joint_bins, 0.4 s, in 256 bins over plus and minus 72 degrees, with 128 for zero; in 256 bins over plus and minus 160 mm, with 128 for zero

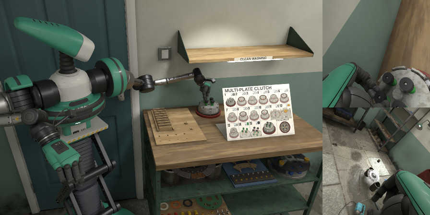R joints 112 71 -98 124 69 -63 48, 485 -202 278, 13 2 -99, 97 21 13, 5, tips 15 32 125, 16 61 126, 7 43 74, -10 40 66, -21 39 59. L joints -30 55 67 64 26 -73 46, 107 870 103, -1 0 -100, 19 -98 0, 19, tips 24 -29 124, 15 -67 126, 3 -59 124, -10 -43 56, -22 -42 51. Torso joints 315. Base. Camera 1076 -389 801, -67 59 -44, 66 75 0

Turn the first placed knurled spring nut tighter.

128 128 128 128 128 128 128 13 128 128 128 128 128 128 128 128 128 128 128 128 128 128 128 128 128 128 128 128 128 128 69 122 131 128 134 128 127 129 122 129 128 129 132 128 130 132 128 128 128 128
